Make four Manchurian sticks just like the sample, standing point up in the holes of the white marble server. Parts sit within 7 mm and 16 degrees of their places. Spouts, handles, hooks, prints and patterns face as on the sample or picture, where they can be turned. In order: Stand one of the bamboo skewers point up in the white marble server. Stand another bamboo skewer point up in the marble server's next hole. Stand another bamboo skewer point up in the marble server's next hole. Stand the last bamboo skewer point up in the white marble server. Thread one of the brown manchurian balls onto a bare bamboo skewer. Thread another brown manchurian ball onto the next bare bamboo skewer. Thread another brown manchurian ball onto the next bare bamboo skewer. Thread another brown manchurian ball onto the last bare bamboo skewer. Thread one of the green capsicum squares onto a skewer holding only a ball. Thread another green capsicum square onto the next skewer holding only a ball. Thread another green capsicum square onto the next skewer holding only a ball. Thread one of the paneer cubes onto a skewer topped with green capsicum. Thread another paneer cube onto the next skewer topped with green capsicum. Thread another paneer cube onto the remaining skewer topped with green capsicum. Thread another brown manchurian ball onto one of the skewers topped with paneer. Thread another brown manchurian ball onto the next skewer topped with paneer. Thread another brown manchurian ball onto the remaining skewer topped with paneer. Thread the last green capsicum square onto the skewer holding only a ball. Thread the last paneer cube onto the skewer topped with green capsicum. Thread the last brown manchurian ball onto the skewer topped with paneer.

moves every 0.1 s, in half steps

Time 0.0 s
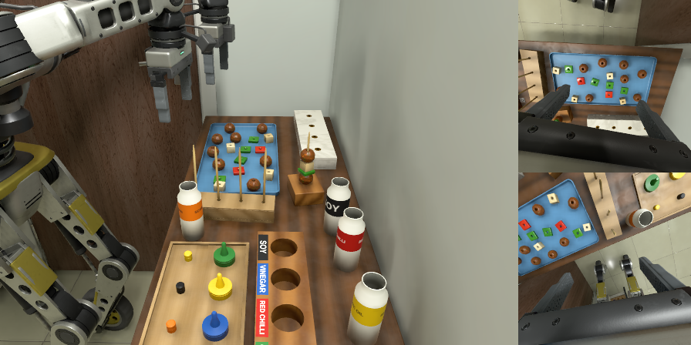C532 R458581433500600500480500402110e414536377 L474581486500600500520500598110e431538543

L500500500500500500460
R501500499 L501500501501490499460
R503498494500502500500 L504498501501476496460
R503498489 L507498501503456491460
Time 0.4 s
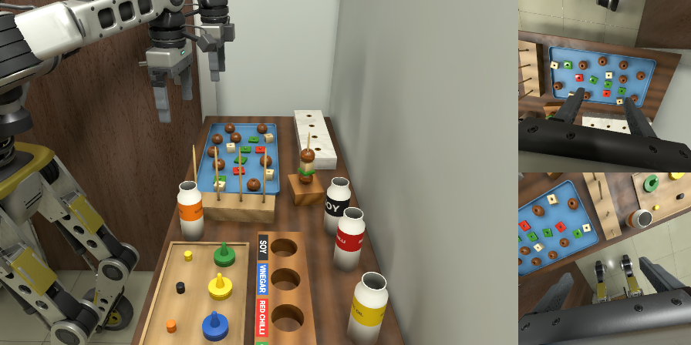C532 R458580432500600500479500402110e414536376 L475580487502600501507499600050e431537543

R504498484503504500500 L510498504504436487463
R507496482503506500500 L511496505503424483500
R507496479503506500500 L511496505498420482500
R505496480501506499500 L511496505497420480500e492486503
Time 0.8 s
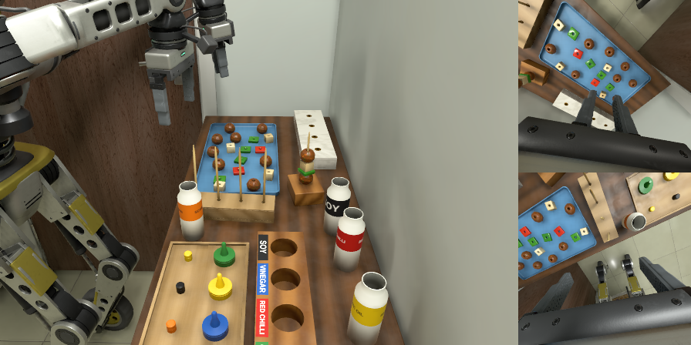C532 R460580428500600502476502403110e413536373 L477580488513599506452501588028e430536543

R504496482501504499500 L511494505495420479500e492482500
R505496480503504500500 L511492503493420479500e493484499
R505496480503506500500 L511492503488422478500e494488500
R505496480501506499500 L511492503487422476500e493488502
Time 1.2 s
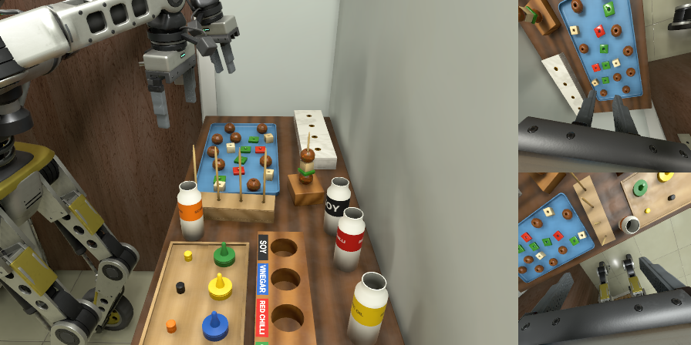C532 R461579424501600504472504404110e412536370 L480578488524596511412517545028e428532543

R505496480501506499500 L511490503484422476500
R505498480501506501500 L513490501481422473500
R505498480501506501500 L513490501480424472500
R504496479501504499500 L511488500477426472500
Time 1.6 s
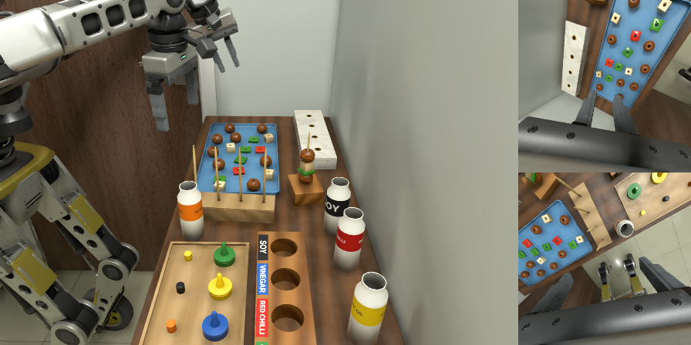C532 R462578419501600505468505406110e411536368 L483576489536592515408538487028e427530543

R504496479501504499500 L511486500474426472500
R503496480503506500500 L511486500471428472500e493490502
R504498479503506500500 L511486500467428471500e493490502
R503498480503506500500 L510484498466430469500e494492503
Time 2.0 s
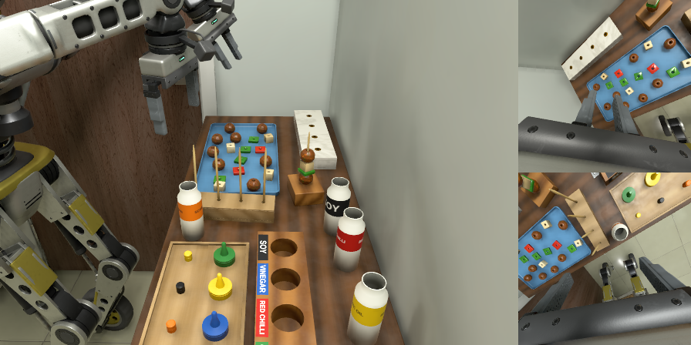C532 R463578415502600507464507407110e409537364 L485573489547587517440545434028e426528543

R503498480501506499500 L510484498464432471500e496494501
R503498480501506499500 L510484498461432471500
R504496479 L508484497459434468500
R504496479503504500500 L507482496457436467500
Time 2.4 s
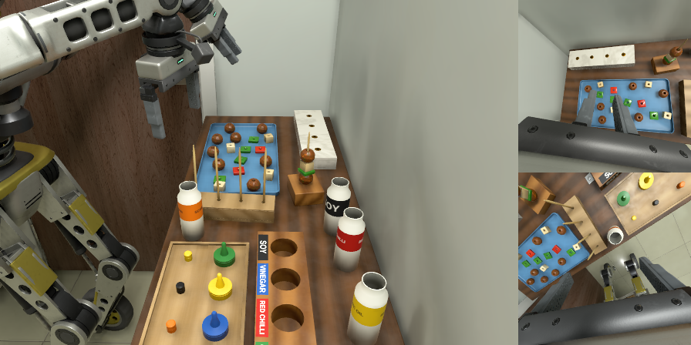C532 R463577410503600508461508408110e407537361 L487569488558580518490529405028e425528543

R503498480503506500500 L508482497457440470500
R501498484 L506484497460450475500
R501498487500504500500 L504488499469464481500
R501498493 L503492500481478488500
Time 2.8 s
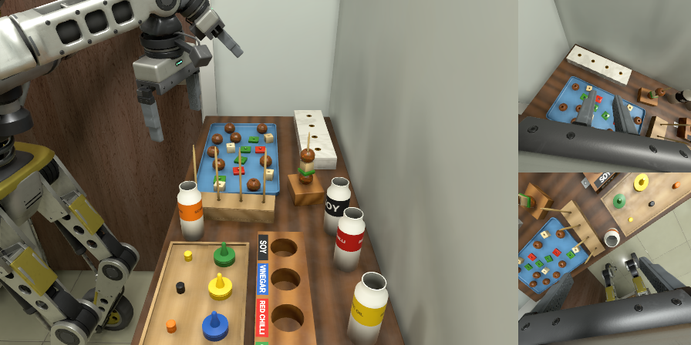C532 R464576407503600509457509410110e406537359 L488566488565574518525502403028e425528544

L501498499
hold
L500500500500500500500
hold
B500500498
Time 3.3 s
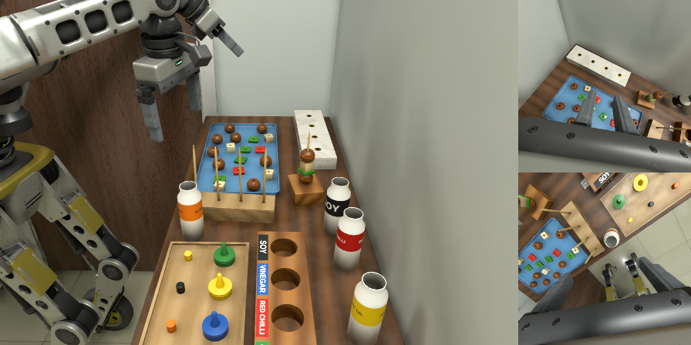C532 R464576407503600509457509410110e406537359 L488566487565573518527500404028e425528544

B500500491
B500500482
B500500472
R500500497 L500500497 B500500464
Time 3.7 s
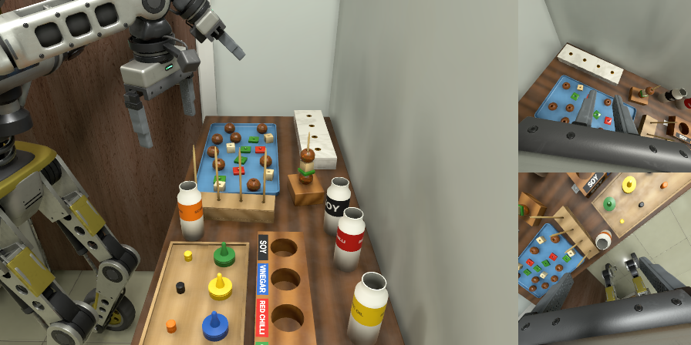C532 R460576399504600509452509413110e401537356 L490566478566573514521500402028e429528540

B500500456
R499500499 B500500448
R499500499 B500500441
R499500499 L500500497 B500500435
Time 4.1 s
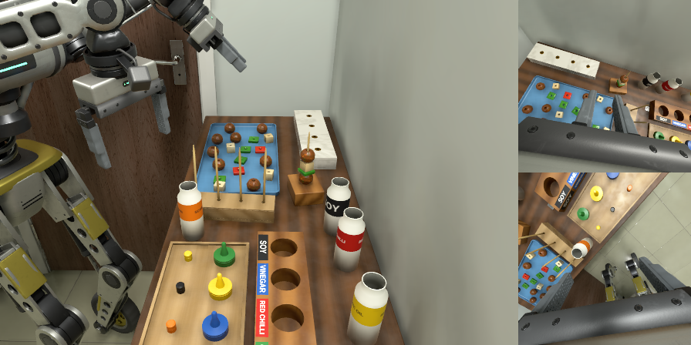C532 R449576381505600508438509422110e385537349 L492566454568573503505500400028e442528526

B500500431
B500500426
B500500423
R499500499 B500500421
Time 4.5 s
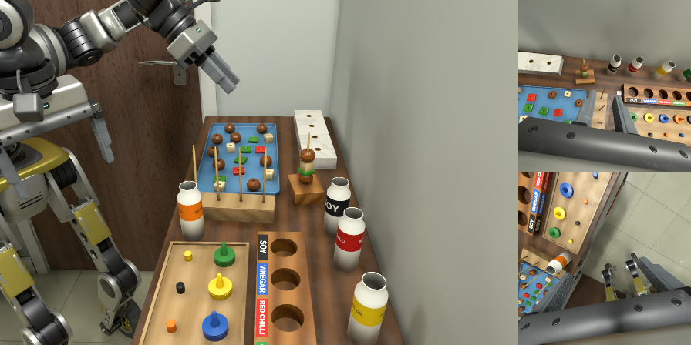C532 R430577360507600507422509438110e360537343 L488566421567573488482500402028e455528503

B500500420
B500500419
B500500420
B500500422
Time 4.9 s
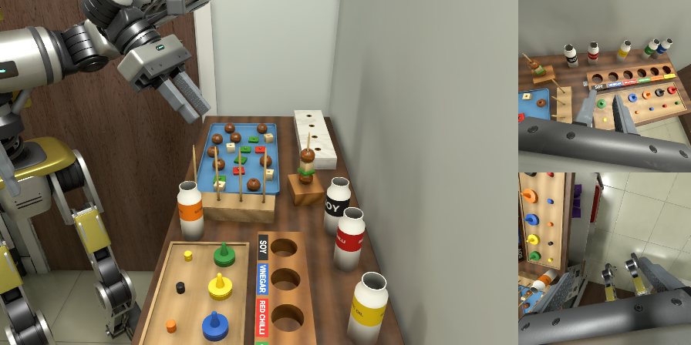C532 R404577342508600505409509459110e332538343 L475566387562573472458500409028e463528475

B500500425
B500500429
B500500434
R501500501 B500500440
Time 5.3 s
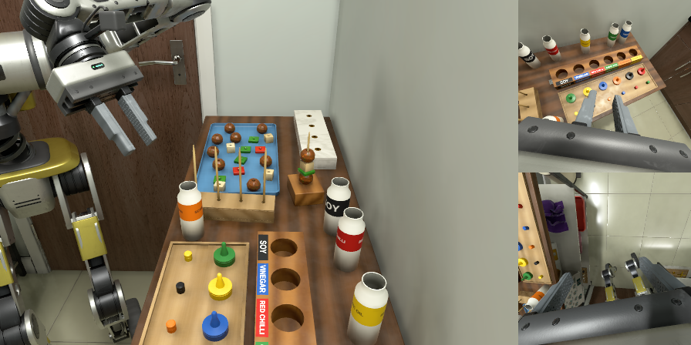C532 R378577333509600503403509479110e308538348 L458566362554573459440500420028e465528449

B500500447
L501500501 B500500454
B500500462
L501500501 B500500470
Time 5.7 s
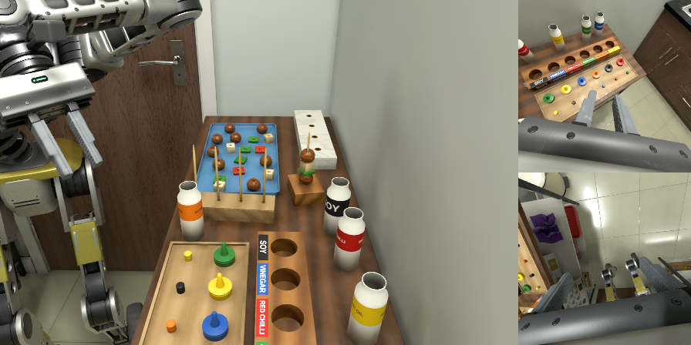C532 R362577329509600502401509493110e293538355 L444566348549573453430500429028e463528432

R503500500 B500500479
L501500501 B500500488
L503500503 B503500496
B513500500
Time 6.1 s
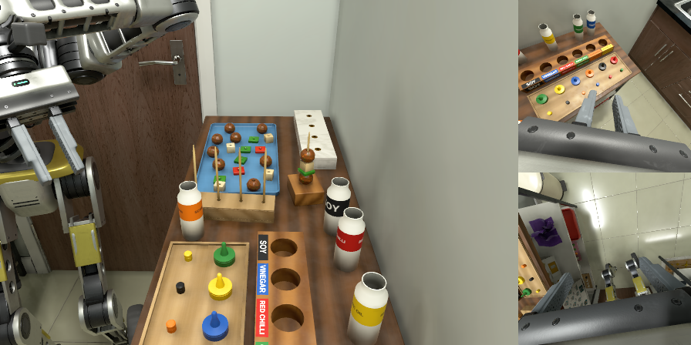C532 R358576328509600501401509496110e289538357 L441565345547573451428500431028e462528427

B528500501
L501504493 B542500500
B550500500
B551500500
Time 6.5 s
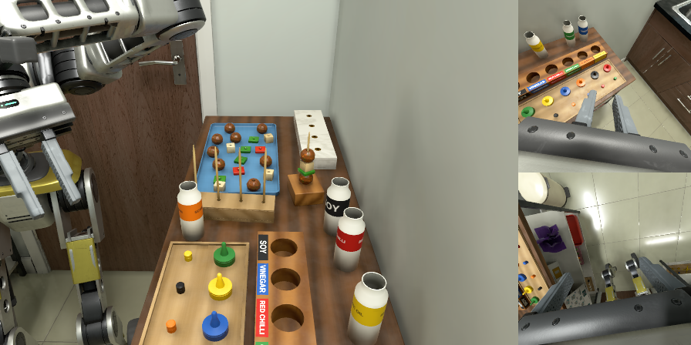C532 R364577310509600501401509496110e294537342 L447566326547573451428500431028e466528412

B544500500
B531500500
B514500500
B502500504
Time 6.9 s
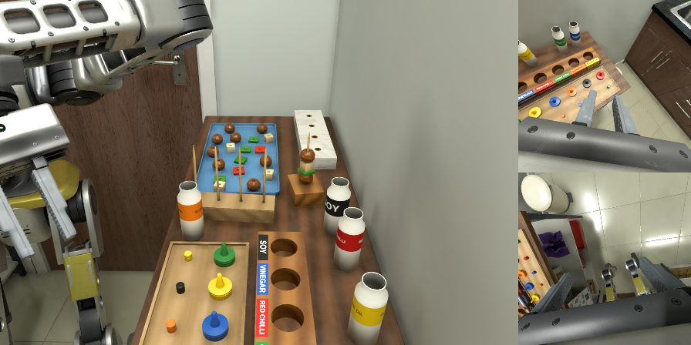C532 R367577299509600502401509496110e298538328 L450566315547574451428500431028e471528398

B498500511
B498500521
R504502499 B500500530
L501500501 B500500539
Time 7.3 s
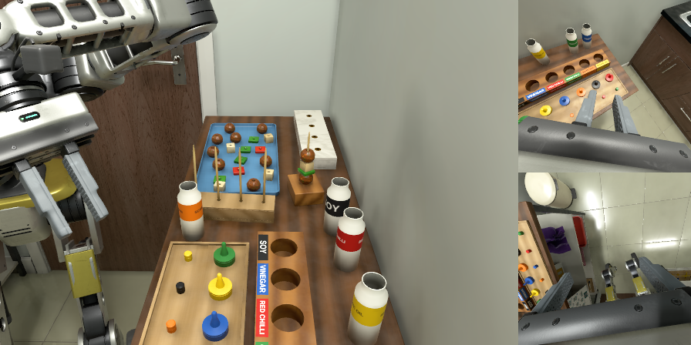C532 R377577301509600502401509488110e304538325 L458566323550573455433500426028e472528405

L503500503 B501500547
B500500555
B500500562
B500500567
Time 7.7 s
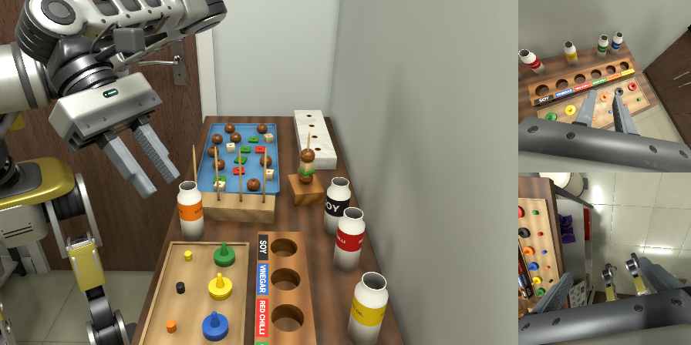C532 R398577307508600504405509471110e321538318 L474566343558573464447500415028e474528425

R501498501 B501500572
L500500500 B500500576
L501500501 B500500578
B500500579
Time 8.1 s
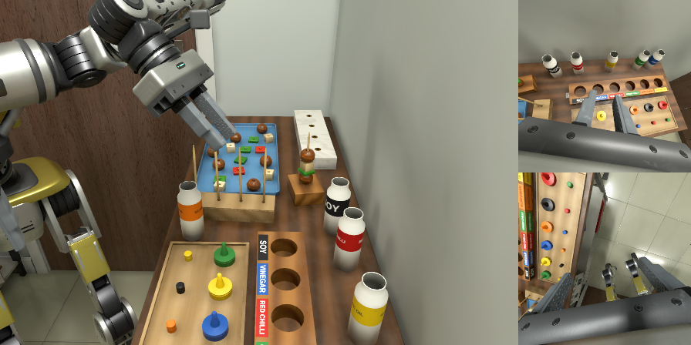C532 R425576320507600506414509450110e347537313 L491566373564573478468500405028e471529452

R500500500 B500500580
B500500580
B500500578
B500500574
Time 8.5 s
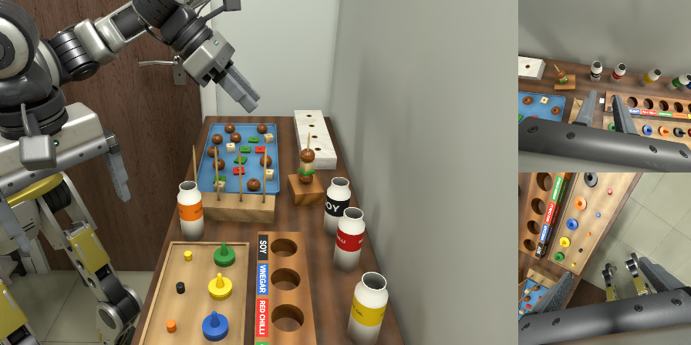C532 R448577340506600507428509431110e375537315 L499566407568573494492500400028e461529479

B500500570
B500500565
B500500559
R499500499 B500500552
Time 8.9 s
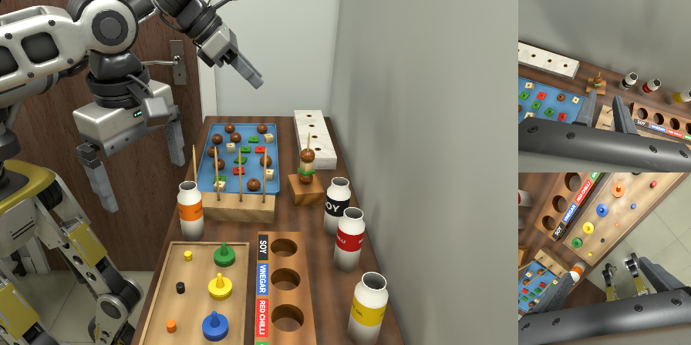C532 R463577360504600508443509418110e397537321 L500566435567573507511500401028e449529500

L500500497 B500500545
B500500537
B500500527
B500500518
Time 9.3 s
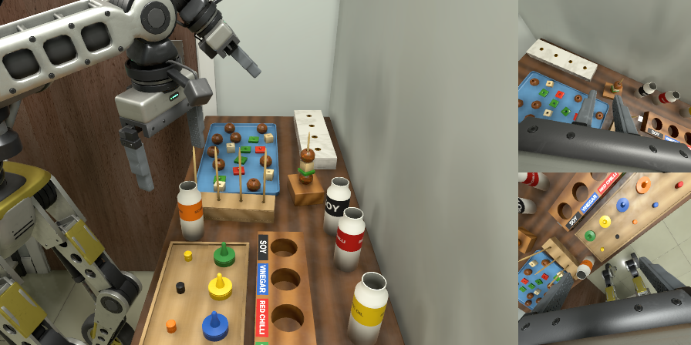C532 R469577371503600508452509413110e408537326 L499566450566573514521500402028e440528510

R499500496 L500500497 B500500509
hold
hold
hold
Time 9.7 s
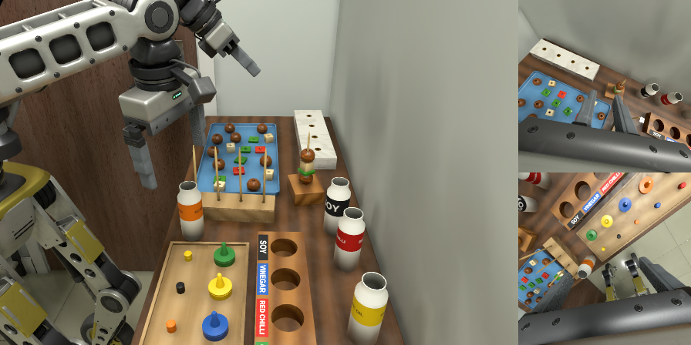C532 R470577371504600509453509412110e410538327 L499566451566573515522500402028e438528511

hold
L481512488
L461526474
L444536463
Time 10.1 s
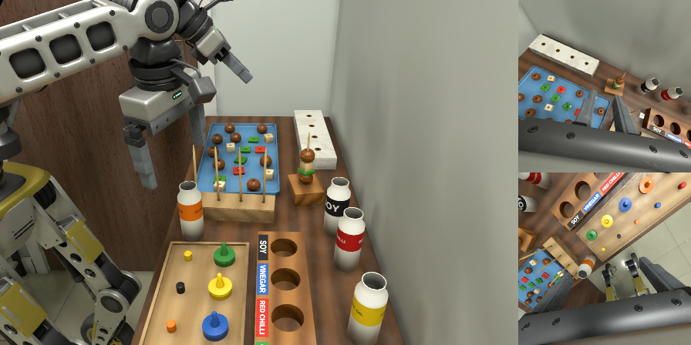C532 R470577371504600509453509412110e410538327 L493569447566573515522500403028e439528509

L434544456
L427548452500502503500
L426548450499506504500
L426550450499510507500e515496459
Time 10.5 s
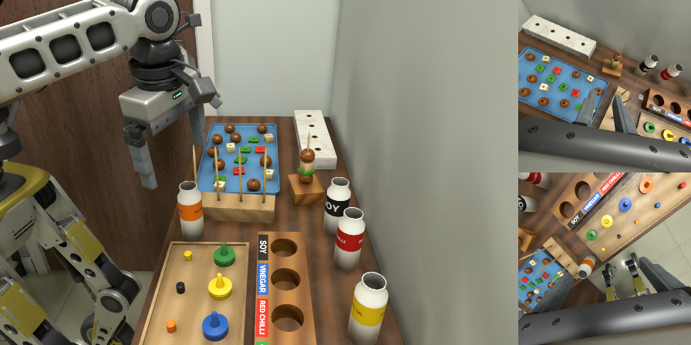C532 R470577371503600509453509412110e410538327 L477580436566574513519500402028e443528502

L426552450499514510500e515498456
L429556453499516510500e516506454
L434562456499516510500
L443570461499514510500
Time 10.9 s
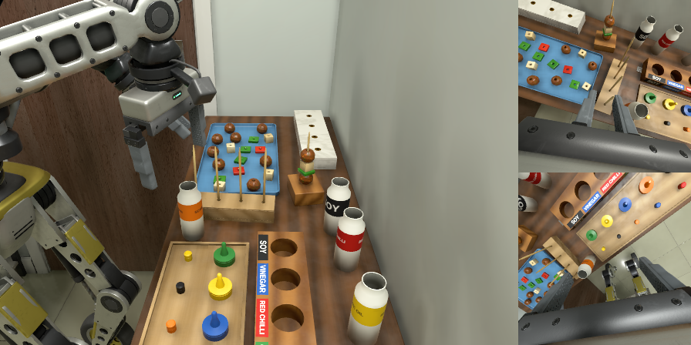C532 R470577371503600509453509412110e410538327 L462593426561579505508500400028e446529492

L454574470499514510500
L471566481499512507500
L487552490500510506500
L497528497
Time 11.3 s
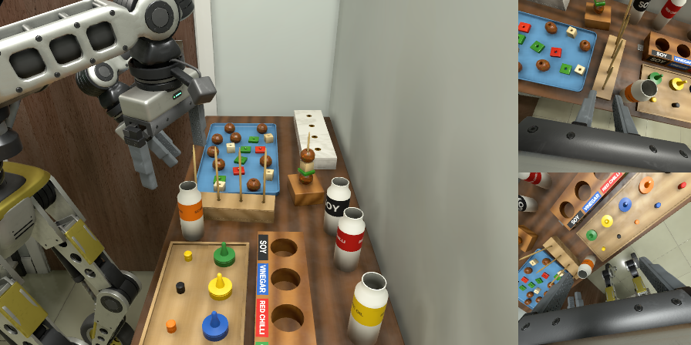C532 R470577371504600509453509412110e410537327 L457606423557582500500500400028e450536486

hold
L500500500
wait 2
Le504514504
Le510534507
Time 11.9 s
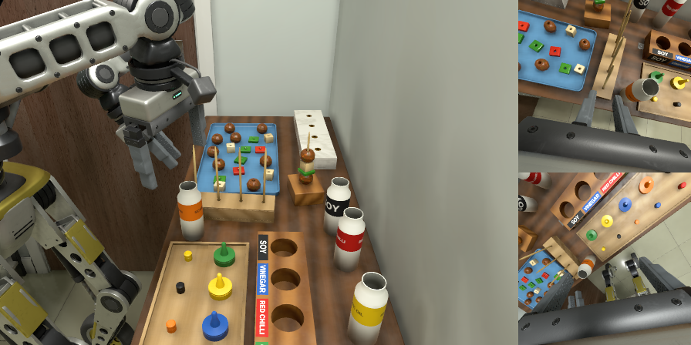C532 R470577371504600509453509412110e410538327 L457606423557582500500500400028e451538486

L500500500e513546510
Le511544508
hold
hold
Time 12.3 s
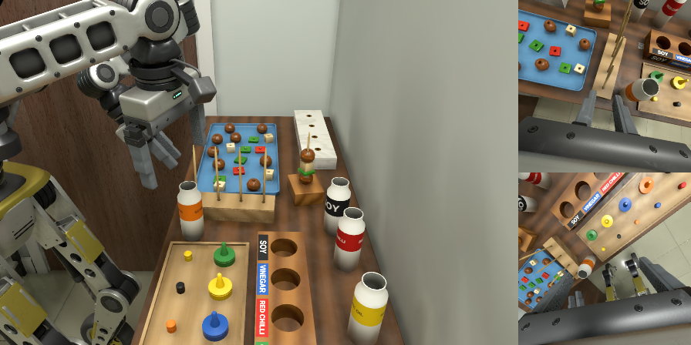C532 R470576371504600509453509412110e410537327 L457606423557582500500500400028e453546487

hold
L523524500
L545548499
L552548501
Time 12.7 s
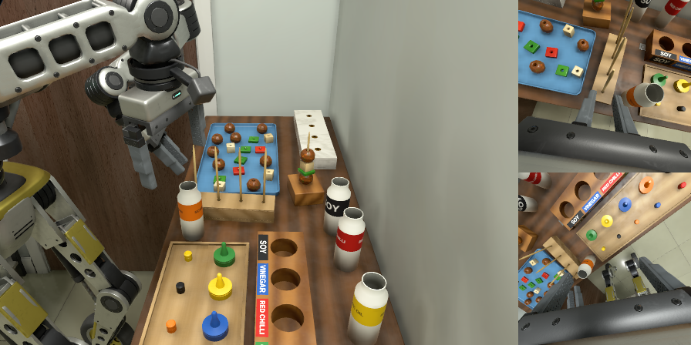C532 R470577371504600509453509412110e410537327 L461611423557582500500500400028e454549489

L544532501
L525514500
hold
hold
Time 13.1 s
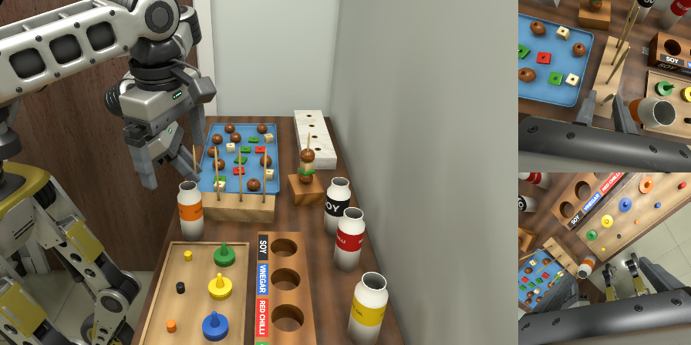C532 R470577371504600509453509412110e410537327 L468615423557582500500500400028e454552490

hold
hold
L500500500500500500472
hold
hold
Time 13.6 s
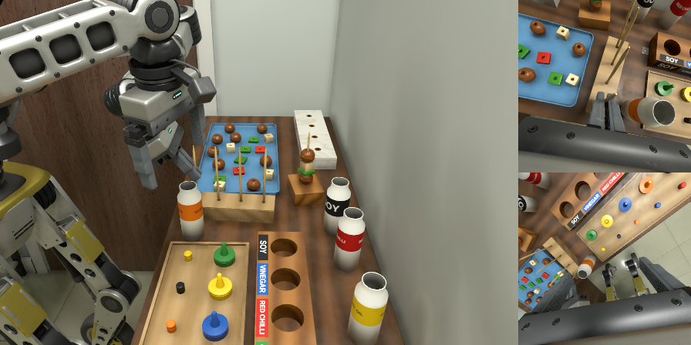C532 R470577371504600509453509412110e410537327 L468615423557582500500500400004e454552490

hold
L500496500
L500478500
L501454501
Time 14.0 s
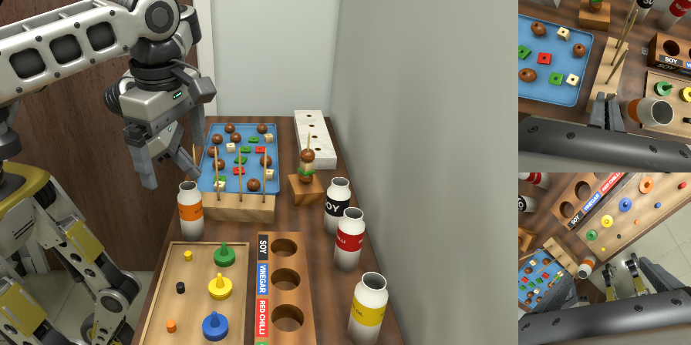C532 R470577371503600509453509412110e410537327 L468613423557582500500500400003e454551490

L506430508
L513418521e482456536
L530436549e474468561
L548464574e467490585
